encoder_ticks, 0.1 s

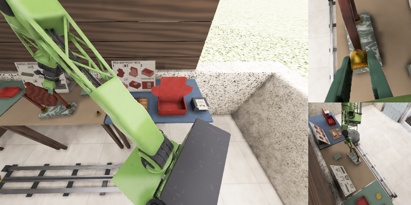R joints 0 35 106 66 25 -100, 922 96 230, 43 39 -82, 68 -74 1, 26. Torso joints 661. Base. Camera -17 131 758, 36 -54 -76, -83 -56 0
2046,2448,3257,2795,2332,907,26,661,0,0,2048

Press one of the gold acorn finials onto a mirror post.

2050,2447,3262,2816,2338,886,0,661,0,0,2048
